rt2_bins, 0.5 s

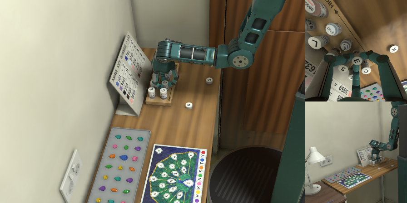R 454 66 60, 1 0 -100, -69 72 -1, 20, tips 0 -16 150, 17 10 150, -17 10 150. Base. Camera -205 1066 1258, 40 -55 -74, -86 -51 -9

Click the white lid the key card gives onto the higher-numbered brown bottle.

0 128 129 147 128 128 128 225 128 128 128 128 128 128 128 128 128 128 128 128
